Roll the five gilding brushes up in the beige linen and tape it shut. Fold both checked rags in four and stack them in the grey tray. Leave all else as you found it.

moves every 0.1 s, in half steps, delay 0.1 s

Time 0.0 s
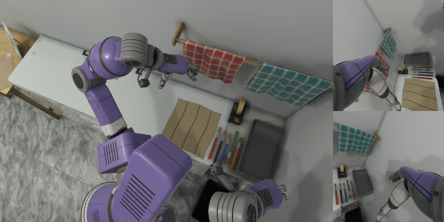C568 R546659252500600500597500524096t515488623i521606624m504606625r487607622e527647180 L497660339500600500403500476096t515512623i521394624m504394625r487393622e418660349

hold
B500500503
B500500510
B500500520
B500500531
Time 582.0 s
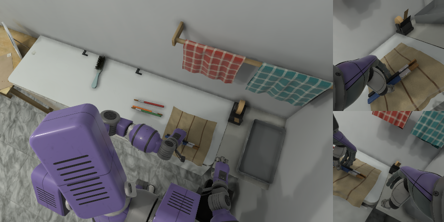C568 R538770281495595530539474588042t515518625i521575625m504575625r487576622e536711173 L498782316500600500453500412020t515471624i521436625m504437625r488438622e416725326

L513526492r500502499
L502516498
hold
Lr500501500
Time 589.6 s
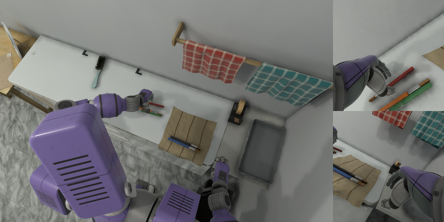C568 R537770281495595530539474588042t515518625i521575625m504575625r487576622e536711173 L451784376500600500463500407031t515476625i521430625m504430626r488430622e375708332

L500518500
hold
hold
hold
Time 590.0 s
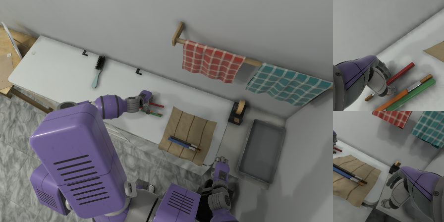C568 R537770281495595530539474588042t515518625i521575625m504575625r487576622e536711173 L451788376500600500463500407031t515476625i521430625m504430626r488430622e375710332

Lt500494500i500505500m500506500r500505500
hold
Lt500494500i500505500m500506500r500505500
Lt500495500i500505500m500506500r500505500
Lt500495500i500505500m500506500r500505500
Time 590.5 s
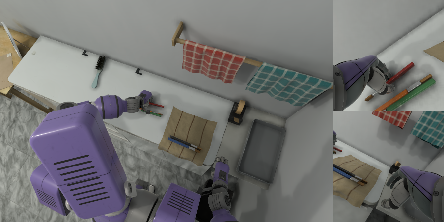C568 R538770281495595530539474588042t515518625i521575625m504575625r487576622e536711173 L451788376500600500463500407019t515470625i521436625m504437626r488436622e375710332

Lt500495500i500505500m500506500r500505500
Lt500495500i500506500m500506500r500505500
Lt500494500i500506500m500506500r500505500
Lt500499499i500506499m500501499r500505500
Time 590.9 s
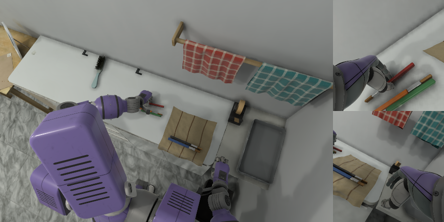C568 R538770281495595530539474588042t515518625i521575625m504575625r487576622e536711173 L451787376500600500463500407007t515465625i521442626m504444626r488443622e375710332

Lt500495498i500502499m500502499r500506500
Lt500490496i500504498m500503498r500505500
Lt501485495i500505498
Lr500502499
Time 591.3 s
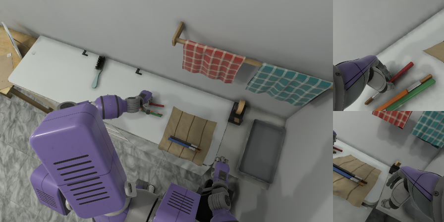C568 R538770281495595530539474588042t515518625i521575625m504575625r487576622e536711173 L451788376500600500463500407006t516464624i521443626m503445626r487448622e375710332

Lt500487496i500507497m501503498r500503499
hold
Lt500488496
hold
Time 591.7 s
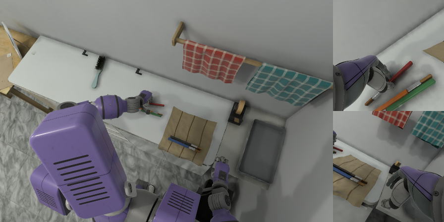C568 R538770281495595530539474588042t515518625i521575625m504575625r487576622e536711173 L451788376500600500463500407005t516464624i521443625m504445625r487449622e375710332

hold
hold
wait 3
L500486500
L504472497
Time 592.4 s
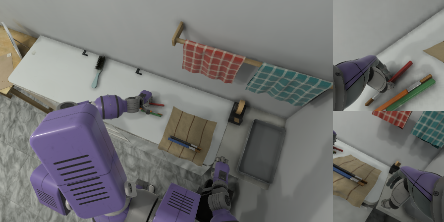C568 R538770281495595530539474588042t515518625i521575625m504575625r487576622e536711173 L451786376500600500463500407005t516464624i521443625m504445625r487449622e375709332

L514464487500502500500
L526464475500504500500e505486507
L537472465500504500500e514492508
L541484458500504500500e521502506
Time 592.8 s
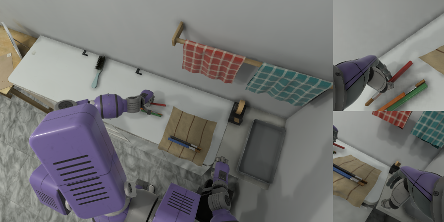C568 R537770281495595530539474588042t515518625i521575625m504575625r487576622e535711173 L456779371500600500461500408005t516464624i521443625m504445625r487449622e376707333

L543492454500504500500t499488497m500502500r501503498e525510506
L546494451500504500500e529514505
L544498452500504500500e531516503
L543500454e533514502
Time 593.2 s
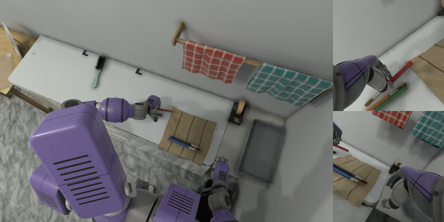C568 R538770281495595530539474588042t515518625i521575625m504575625r487576622e536711173 L465778362500600500459500409006t516464625i521443625m504445626r488449621e381709334

L542500452500502500500
L542500450
L542500450500504500500
L540500452
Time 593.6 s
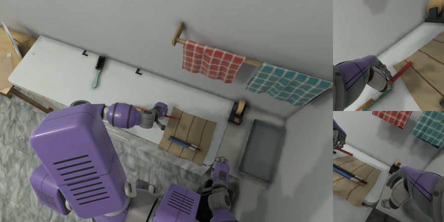C568 R538770281495595530539474588042t515518625i521575625m504575625r487576622e536711173 L474778351500600500457500409006t516464625i521443625m504445626r488449621e388713334

L542500452
L544500450500502500500e546514496
L540500452t498488496m500502499e546510496
L542500452500502500500e548512494
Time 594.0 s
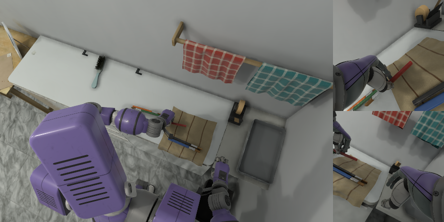C568 R538770281495595530539474588042t515518625i521575625m504575625r487576622e536711173 L485778340500600501456501410006t516464625i521443625m504445626r488449621e400717333

L542502450498504500500
L542500452
L542500452500502500500
L542500452500504500500
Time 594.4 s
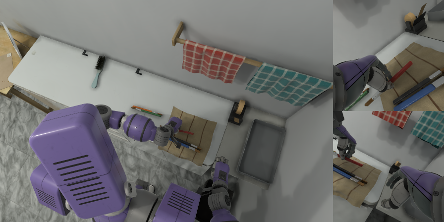C568 R538770281495595530539474588042t515518625i521575625m504575625r487576622e535711173 L494778329500600500454500411005t516464625i521443625m504445626r488449621e411721330

L542504452e550512483
L541510456e550510481
L533516468
L519520480
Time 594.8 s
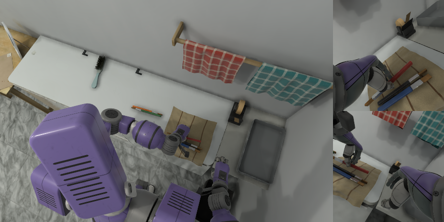C568 R538770281495595530539474588042t515518625i521575625m504575625r487576622e535711173 L503780320500600500453500412005t516464625i521443625m504445626r488449621e421723326

L508512490
hold
L500500500
hold
hold
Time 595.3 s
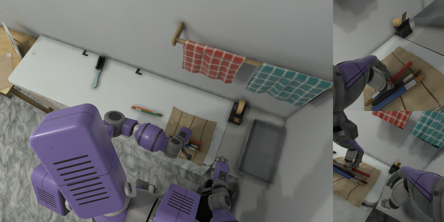C568 R538770281495595530539474588042t515518625i521575625m504575625r487576622e535711173 L504782318500600500453500412005t516464625i521443625m504445626r488449621e422724325

L500502500500504500500
L502504498500508500500
L506508497500512500500
L506510497500512500500
L504508497500510500500
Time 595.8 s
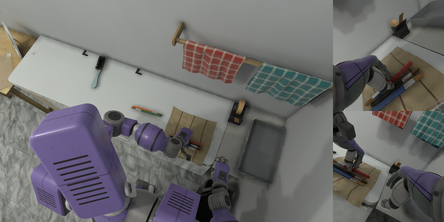C568 R538770281495595530539474588042t515518625i521575625m504575625r487576622e535711173 L504783318500600500448500415005t516464625i521443625m504445626r488449621e421724325

L504504497500508500500
hold
L500502500500502500500
hold
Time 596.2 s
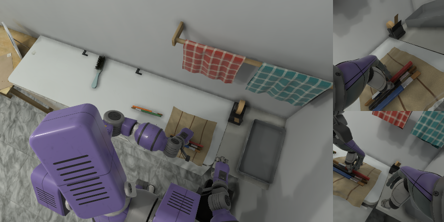C568 R538770281495595530539474588042t515518625i521575625m504575625r487576622e535711173 L505784318500600500443500418005t516464625i521443625m504445626r488449621e421724325

L500500500
hold
Lt497487495i499507498
Lt498493498i499504499m500501500r500501499
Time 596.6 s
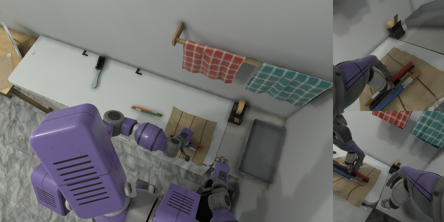C568 R538770281495595530539474588042t515518625i521575625m504575625r487576622e535711173 L505784318500600500443500418005t516464625i521443625m504445626r488449621e421724325

Lt500499500i500501500m500501500r500501500
Lt500501500i501499500m500499500r500499500
Lt500501500i501498500m500498500r500498500
Lt500502500i500498500m500497500r500497500
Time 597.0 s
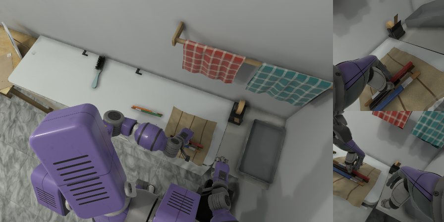C568 R538770281495595530539474588042t515518625i521575625m504575625r487576622e535711173 L505784318500600500443500418008t516466625i521441626m504444626r487448622e421724325

Lt500502500i500497500m500497500r500497500
Lt500505500i500495500m500493500r500491500
Lt499503499i500497499r500491500
Li500499500m500496500r500492500
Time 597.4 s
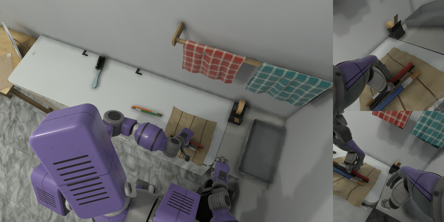C568 R538770281495595530539474588042t515518625i521575625m504575625r487576622e535711173 L505784318500600500443500418017t516469625i522437626m504439626r487442621e421724325

hold
Lr500499500
Lt500499500
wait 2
L500486500
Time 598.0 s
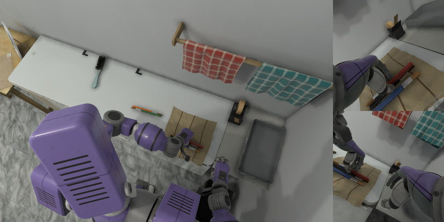C568 R538770281495595530539474588042t515518625i521575625m504575625r487576622e535711173 L505784318500600500443500418018t515469624i522437626m504436626r487436621e421724325

L496472503
L482468515500498500500e483482519
L470472526500494500500e474480523
L479484518
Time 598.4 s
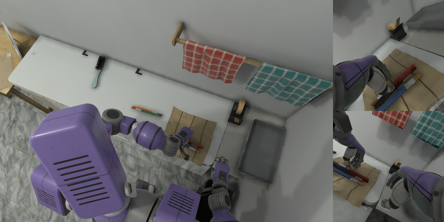C568 R538770281495595530539474588042t515518625i521575625m504575625r487576622e536711173 L504779319500600500443500418018t515469624i522437626m504436626r487436621e419722328

L493494507
hold
hold
L479496518500498500500t500503500i499498500m500498499r500497500
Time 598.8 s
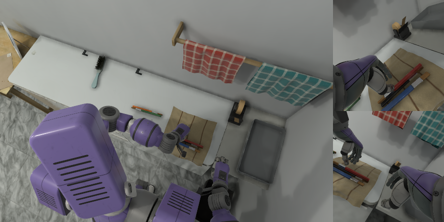C568 R538770281495595530539474588042t515518625i521575625m504575625r487576622e536711173 L501777321500600500445500417018t515469624i522437626m504436626r487436621e417720329

L459492535500496500500t500508500i499492500m500492499r500492500
L453492543500496500500t500508500i500492500r500492500
L451496545500494500500
L451500543500494500500e447482513
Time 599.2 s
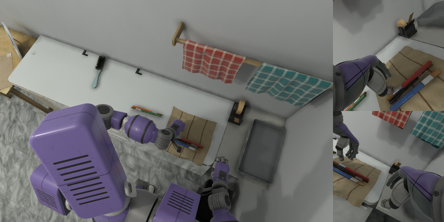C568 R537770281495595530539474588042t515518625i521575625m504575625r487576622e536711173 L492775329500600500447500415032t515476624i521430626m504429625r487429621e406718332

L450500539500494500500
L450500541500494500500
L448502541500494500500
L448500541500494500500
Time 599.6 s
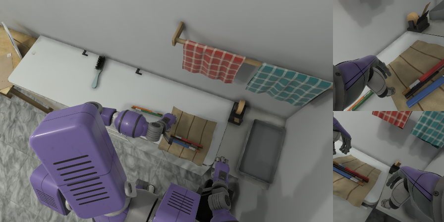C568 R538770281495595530539474588042t515518625i521575625m504575625r487576622e536711173 L483776337500600500451500413034t515478624i521429626m504428625r487428621e397716334

L448500541500494500500e450480503
L450502541500496500500e452478502
L452502541500496500500e455480498
L448500541500494500500e455482496
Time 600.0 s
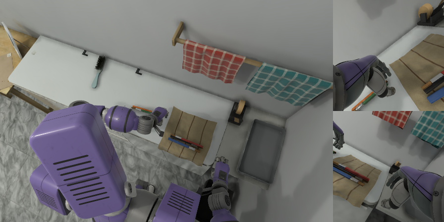C568 R538770281495595530539474588042t515518625i521575625m504575625r487576622e535711173 L470776347500600500454500411034t515478624i521429626m504428625r487428621e383711334

L448500541500494500500e457482495
L448502539500494500500
L450502541500492500500
L452510537
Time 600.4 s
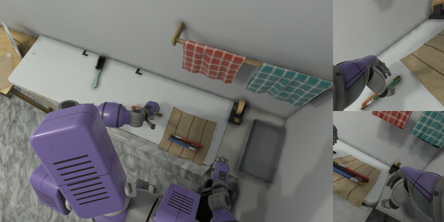C568 R538770281495595530539474588042t515518625i521575625m504575625r487576622e536711173 L459776356501600500459501409034t515478624i521429626m504428625r487428621e374707332

L451518535500498500500
L458532530500498500500
L470544524
L484544511e501510496
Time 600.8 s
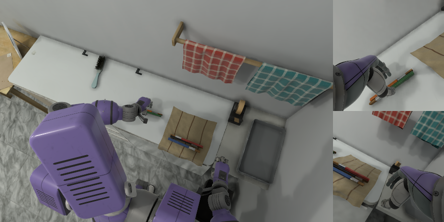C568 R537770281495595530539474588042t515518625i521575625m504575625r487576622e536711173 L449781363501600500461500408034t515478624i521429626m504428625r487428621e368708329

L494534503
L500520500
hold
hold
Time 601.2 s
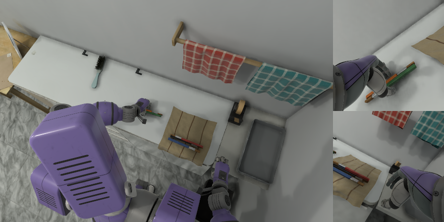C568 R538770281495595530539474588042t515518625i521575625m504575625r487576622e536711173 L448788364500600500461500408034t515478624i521429626m504428625r487428621e369709329

hold
Lt500495500i500506500m500504500r500505500
hold
Lt500495500i500506499m500504500r500505500
Lt500496500i500506499m500504500r500505500
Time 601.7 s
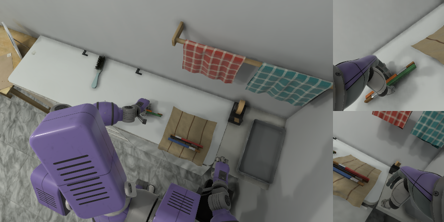C568 R538770281495595530539474588042t515518625i521575625m504575625r487576622e536711173 L448788364500600500461500408025t515473624i521434625m504432625r487433621e369709329

Lt500496500i500505500m500504500r500505500
Lt500496500m500504500r500505500
Lt500501500i500499500m500504500r500505500
Lm500504501r500505500
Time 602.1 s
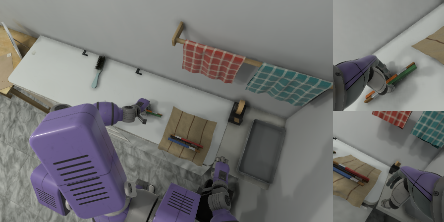C568 R538770281495595530539474588042t515518625i521575625m504575625r487576622e536711173 L448787364501600500461500408019t515471625i521437626m504437625r487439622e369709329

Lm500504501r500505500
Lm500505500r500501500
Lm500506499r500499500
Lt500497499m500501499r500501500
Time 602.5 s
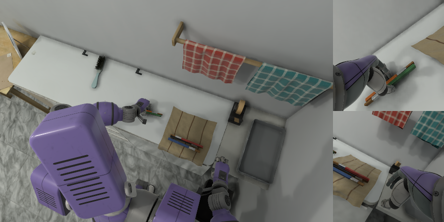C568 R538770281495595530539474588042t515518625i521575625m504575625r487576622e536711173 L448787364500600500461500408019t515473625i521436625m504442626r487442622e369709329

Lt500491498i500503499m500501499
Lt500487497i499505499m500502499r500502499
Lt500488497i499506498m500505498r500502499
hold
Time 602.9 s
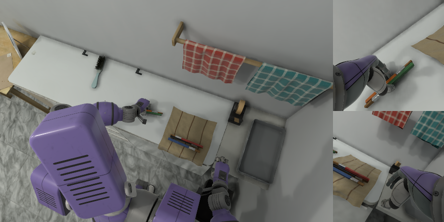C568 R538770281495595530539474588042t515518625i521575625m504575625r487576622e536711173 L448788364500600500461500408016t516470624i521437625m504440626r487443621e369709329

Lm501506497
Li500505499m501505498
hold
hold
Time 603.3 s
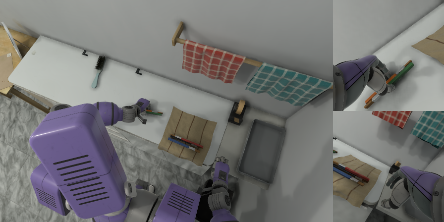C568 R538770281495595530539474588042t515518625i521575625m504575625r487576622e536711173 L448788364500600500461500408016t516470624i521438625m504441626r487444621e369709329

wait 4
Lt499489498
hold
Lt499489497
hold
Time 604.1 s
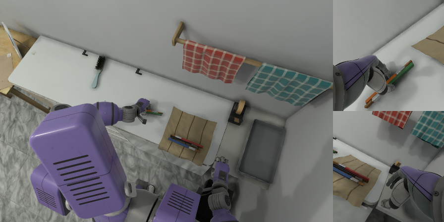C568 R538770281495595530539474588042t515518625i521575625m504575625r487576622e536711173 L448787364501600500461500408016t516470625i521438625m504441626r487443621e369709329

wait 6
Lt498489497
Li500506498
hold
hold
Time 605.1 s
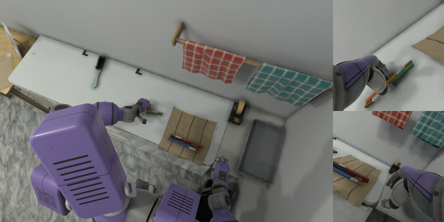C568 R538770281495595530539474588042t515518625i521575625m504575625r487576622e536711173 L448788364501600500461500408016t515470624i521438625m504441626r487443621e369709329

Li500505499r501501500
Lt499489497
hold
hold
Li500505498
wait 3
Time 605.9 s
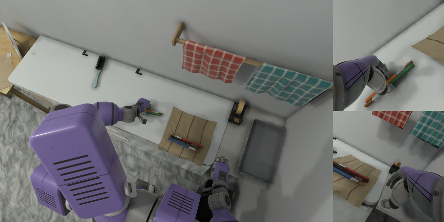C568 R538770281495595530539474588042t515518625i521575625m504575625r487576622e536711173 L448788364500600500461500408016t515470624i521438625m504441626r488443622e369709329

hold
hold
hold
hold
hold
hold
hold
Lt500489497
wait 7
L500486500
L504470497
L514460487502500500500
